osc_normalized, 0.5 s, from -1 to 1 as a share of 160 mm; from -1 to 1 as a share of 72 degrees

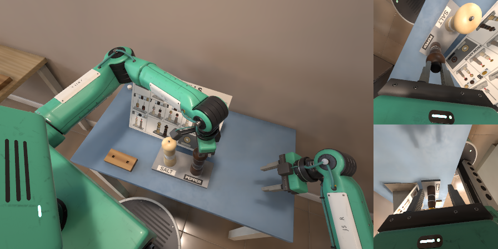R 482 -343 182, -22 45 -86, -90 -44 0, 60. L 431 -114 211, -1 0 -100, 76 65 -1, 24. Base. Camera 158 -213 806, 46 28 -84, 57 -82 4

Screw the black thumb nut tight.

[0.000, 0.000, 0.000, 0.000, 0.000, 0.000, -0.09, -0.001, -0.001, -0.001, -0.006, 0.001, -0.446, 0.83, 0.000, 0.000, 0.000]
